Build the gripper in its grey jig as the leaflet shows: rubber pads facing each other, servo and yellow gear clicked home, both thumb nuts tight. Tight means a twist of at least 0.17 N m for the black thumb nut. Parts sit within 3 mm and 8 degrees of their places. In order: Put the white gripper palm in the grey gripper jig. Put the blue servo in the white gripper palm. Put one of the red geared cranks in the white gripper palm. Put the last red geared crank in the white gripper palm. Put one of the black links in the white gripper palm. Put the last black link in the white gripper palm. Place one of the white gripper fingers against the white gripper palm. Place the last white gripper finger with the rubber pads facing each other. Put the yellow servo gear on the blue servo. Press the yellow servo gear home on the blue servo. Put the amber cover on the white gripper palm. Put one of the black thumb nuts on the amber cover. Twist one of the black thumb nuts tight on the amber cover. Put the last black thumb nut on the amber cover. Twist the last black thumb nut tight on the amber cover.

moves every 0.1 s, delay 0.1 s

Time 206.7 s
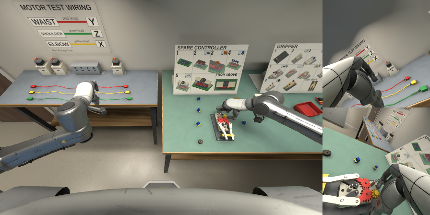C555 R587664345499600501419499558019t516526622i517575623m507547573r489544564e644590255 L422626353491587549515550415012t516469622i518428623m506453580r489456571e357601256 E500555

Rr500500504
Rt500501500m500500502r500500503
Rm500500501
R499495499
R499489499
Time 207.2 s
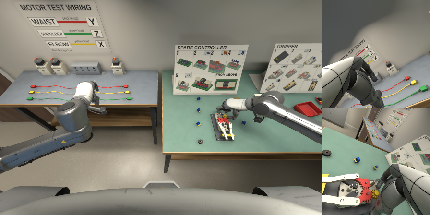C555 R587663345499600501419498558017t516527622i517575624m507547580r489543571e644590255 L422626353491587549515550415012t516469622i518428623m506453580r489456571e357601256 E500555

R499480499m500500501
R500472499
R500471499
R500477499
R499486499
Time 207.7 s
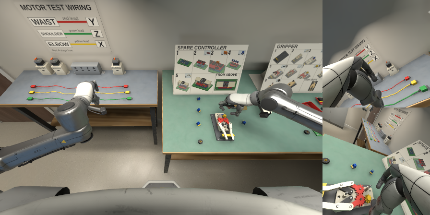C555 R587652345499600501419499558017t516527622i517575624m507547580r489543571e646584255 L422626353491586549515550415012t516469622i518428623m506453580r489456571e357601256 E500555

hold
hold
R500500498499501500500
R503500495497504497500
R506501492495508494500
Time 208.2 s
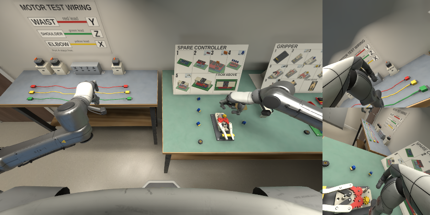C555 R587650345499600500419499559017t516527622i517575624m507547580r489543571e647582255 L422626353491587549515550415012t516469622i518428623m506453580r489456571e357601256 E500555

R507508490494510492500
R507515490494510492500
R504517493496507495500
R502515497
R500510499500500499500
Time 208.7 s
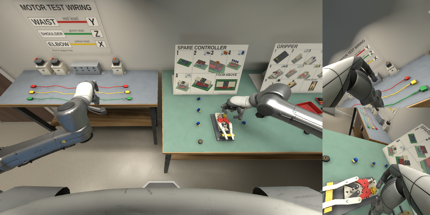C555 R591657341509599490429514570017t516527622i517575624m507547580r489543571e646585254 L422626353491587549515550415012t516469622i518428623m506453580r489456571e357601256 E500555

R500505499
R500503499
R500503498
R499502499
R499502499
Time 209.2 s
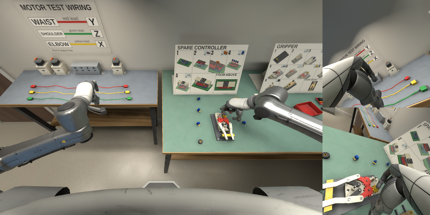C555 R591660341510599490429514569017t516527622i517574624m507547580r489543571e646587254 L422626353491586549515550415012t516469622i518428623m506453580r489456571e357601256 E500555

R500503499
R500504499
hold
R500502498
R501497498
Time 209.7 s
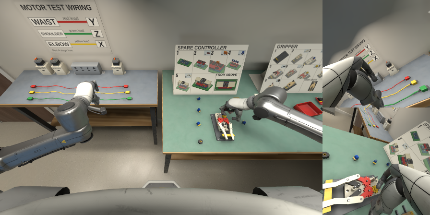C555 R591660341510599491429513569017t516527622i518573623m507547580r489543571e646587255 L422626353491586549515550415012t516469622i518428623m506453580r489456571e357601256 E500555

R501491498
R500484498i500501501
R499480499
R499482499
R500487499i500499499
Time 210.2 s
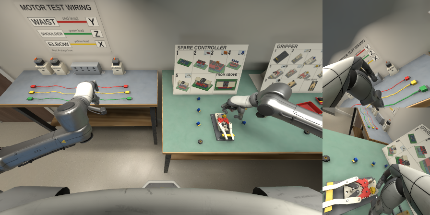C555 R591654341510599490429514569018t516527622i517575624m507547580r489543571e647584254 L422626353491586549515550415012t516469622i518428623m506453580r489456571e357601256 E500555

R500493499
hold
hold
hold
R500495499
R500492499
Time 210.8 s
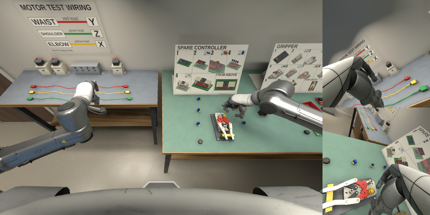C555 R591651341510599490429514569017t516527622i517574623m507547580r489543571e647581254 L422626353491586549515550415012t516469622i518428623m506453580r489456571e357601256 E500555

hold
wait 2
Rt500500501i500502502
Rt498494507i500510509m499501512
Rt496481512i503524513m498515537
Rt494469510i503532509m499539550
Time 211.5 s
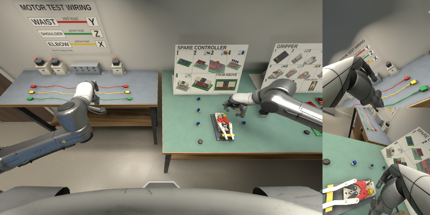C555 R591650341510599490429514569024t515524626i517581630m506546587r489543571e648580254 L422626353491586549515550415012t516469622i518428623m506453580r489456571e357601256 E500555

Rt495471504i506526502m501562540
Ri506513498m502546518
Ri505504499m501527503
Rt500496499m500511500
Rm500507500
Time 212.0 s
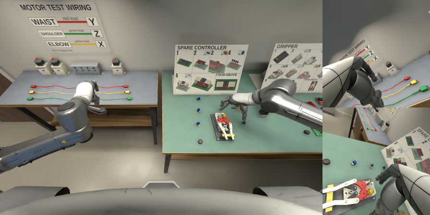C555 R591650341510599490429514569099t509492634i524608636m507606635r489543571e648580254 L422626353491586549515550415012t516469622i518428623m506453580r489456571e357601256 E500555

hold
R498496500501502501500t501506501i500498500m500495500
R497492502504507503500t501507501i500496500m500495500
R494487505508514506500t501507501i500497500m500495500
R490481506512521508500t501504500i500501499m500495500
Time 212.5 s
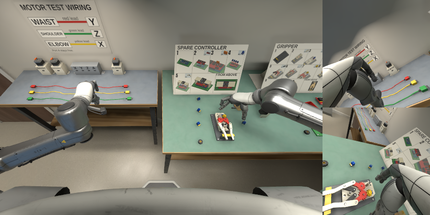C555 R590648342506600493434509574094t510496634i525605637m507608635r489543571e648582251 L422626353491587549515550415012t516469622i518428623m506453580r489456571e357601255 E500555

R486475508516527509500i501504498m500495500
R483471510519531509500t500502500e476563471
R482472511521532508500t500502500i500507498m500499500e460581475
R482475511522533506500t500507501i500504499m500497500r500501498
R483479510521530503500t500500499i500506498m501500500r500501500
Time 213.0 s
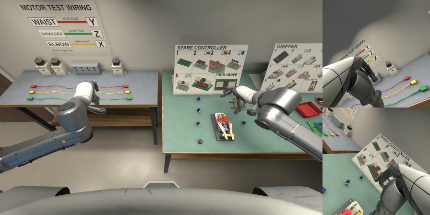C555 R582634349495597525479475595087t510500634i525605637m507603635r489543571e633613239 L422626353491586549515550415012t516469622i518428623m506453580r489456571e357601256 E500555

R485482509518526501500t500499499i501503498m500501500r500500501
R488486507514520499500m500501500
R491490504510514499500t500498500i500503498
R494493502506508499500i500504498
Ri500504498
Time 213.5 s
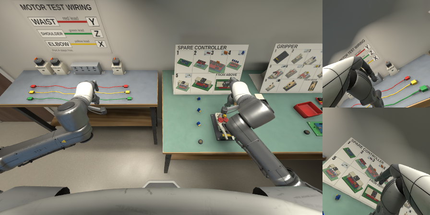C555 R577626354507587548515451586087t510500633i525603637m507603635r489543572e611634240 L422626353491587549515550415012t516469622i518428623m506453580r489456571e358601256 E500555

Rt500503501i500507498m500498500r500500499
Rt500508501i500505499m500496500r500501497
Rt500499500i501506498m500501500r500501500
Rt500497500i501502499m500502500r500500501 B498496500
Ri500499499 B493486501
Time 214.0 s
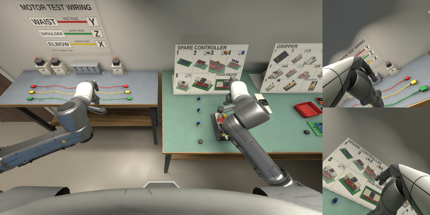C555 R576626354508587549515450585084t511504634i525608636m507600635r489544570e610634241 L422626353491587549515550415012t516469622i518428623m506453580r489456571e357601256 E500555

Ri500496500 B486471502
Ri500496500 B480459502
Ri500501500m500499500 B477454502
Rt500504500i500499500m500497500r500500499 B478456502
Rt500508501i500498501m500495500r500500497 B482464501
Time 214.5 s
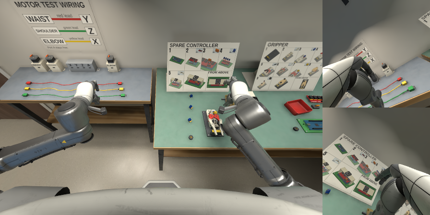C555 R577626353508587549516450585088t510499634i526605636m507603635r489544571e610634240 L422626353491586549515550415012t516469622i518428623m506453580r489456571e358602256 E500555

Rt500508501i500496501 B489477501
Rt500497499i500499499m500503500r500500501
Ri500499499
R497499500
R501499498500501500500
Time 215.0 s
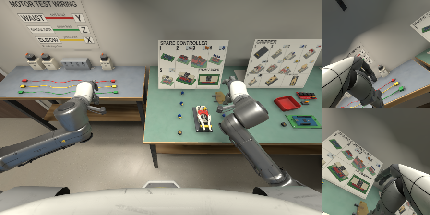C555 R576626354509587549515450585085t510501634i526602635m507602635r489543571e610634241 L421626354491587549515550415012t516469622i518428623m506453580r489456571e358601256 E500555

hold
hold
hold
hold
hold
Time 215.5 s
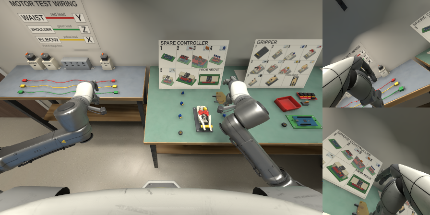C555 R576626354509587549516450585087t510499633i526602635m507603635r489544571e609634241 L422626353491586549515550415012t516469622i518428623m506453580r489456571e357601256 E500555

hold
R504503504498494500500
R507507510496488500500
R512511518494479500500
R516515525491472499500
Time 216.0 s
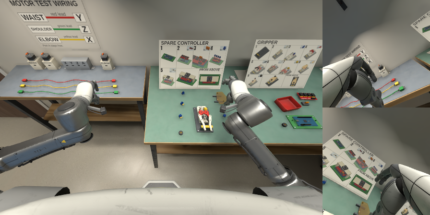C555 R577628356505588547509453588087t510499633i526602635m507603635r489544571e615631242 L422626353491586549515550415012t516469622i518428623m506453580r489456571e358601256 E500555

R518516531489466498500
R518515533489463498500
R518511529491468498500
R518509525493473497500
R517510523494476496500e508439548
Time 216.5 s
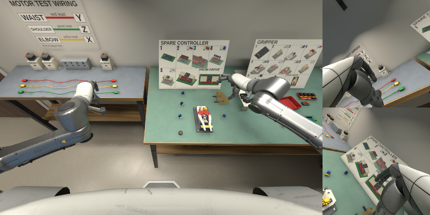C555 R584638371487596525452472583087t510499633i526602635m507603635r489544571e643586262 L421626353491586549515550415012t516469622i518428623m506453580r489456571e357601256 E500555

R517513524495476494500e493470546
R514517524496474493500e481498546
R511520526495471493500
R512523529494468492500
R512523530494467491500
